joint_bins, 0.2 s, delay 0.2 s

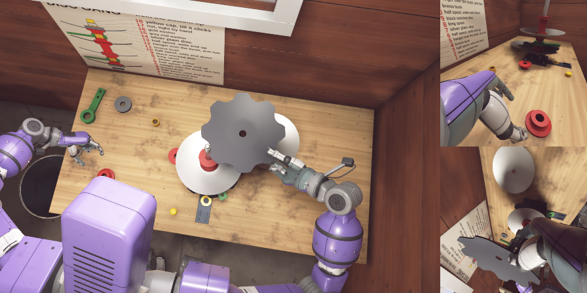R joints 37 64 20 106 117 -83 135, 471 -296 422, 44 89 13, 6 12 -99, 1, tips 16 47 122, 24 63 125, 6 63 124, -10 43 55. L joints 85 63 -86 67 141 -65 -61, 435 306 80, -44 -37 -82, -65 76 0, 40, tips 15 -9 125, 15 -84 125, 7 -44 75, -10 -40 66. Torso joints 393. Base. Camera 219 -202 1349, 25 4 -97, 17 -99 0

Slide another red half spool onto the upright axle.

129 124 120 143 126 136 134 0 128 128 128 128 128 128 128 128 128 128 128 128 128 128 128 128 128 128 128 105 128 128 128 128 128 128 128 128 128 128 128 128 128 128 128 128
